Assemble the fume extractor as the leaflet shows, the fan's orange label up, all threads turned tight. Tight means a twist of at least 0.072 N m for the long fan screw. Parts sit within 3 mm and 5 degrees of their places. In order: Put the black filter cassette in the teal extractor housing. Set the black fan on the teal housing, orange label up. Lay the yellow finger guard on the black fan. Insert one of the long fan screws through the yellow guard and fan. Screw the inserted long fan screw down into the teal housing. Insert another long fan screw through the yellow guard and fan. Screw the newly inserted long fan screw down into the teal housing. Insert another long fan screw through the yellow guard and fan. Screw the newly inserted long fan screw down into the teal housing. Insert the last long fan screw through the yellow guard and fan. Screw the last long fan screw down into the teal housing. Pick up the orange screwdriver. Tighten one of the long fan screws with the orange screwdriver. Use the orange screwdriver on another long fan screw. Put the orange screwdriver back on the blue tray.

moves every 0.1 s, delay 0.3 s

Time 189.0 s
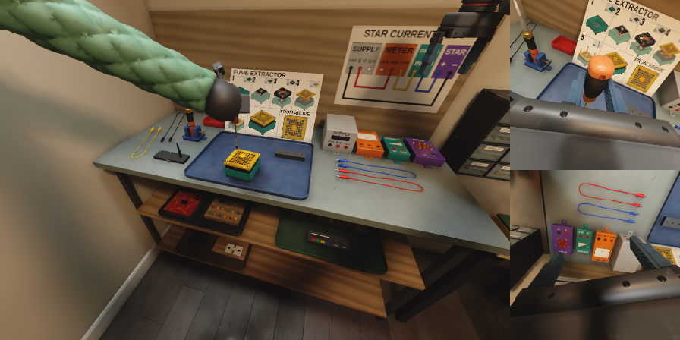C538 R628529394500600500400500491110e666483273 L482555407502540592600499498033e378471316

L489499471500468500500e547490513
L488499470500468500500e544495514
L488500472500471500500e542494511
L490503476500475500500e539494508
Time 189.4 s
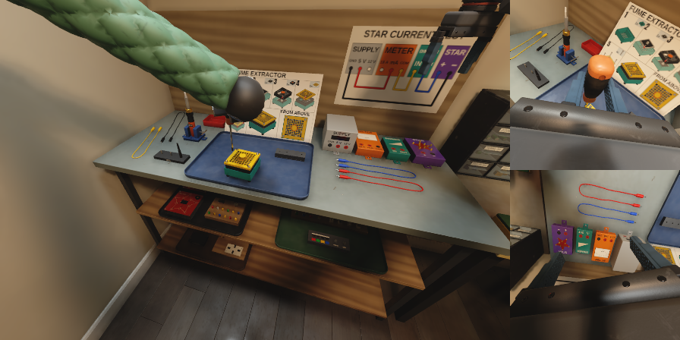C538 R628529394500600500400500490110e666482273 L478553397468540586594498535033e391464317

L493503483500483500500e528499508
L496501491
hold
hold
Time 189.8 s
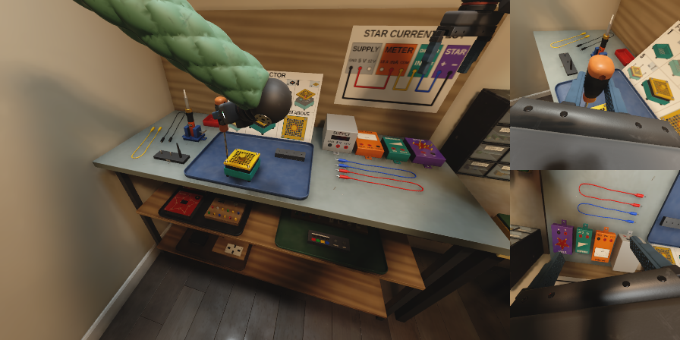C538 R628529394500600500400500490110e666482273 L473554387438540568574499568033e406460319

hold
L499500501
L499502503
L498504504500501501500
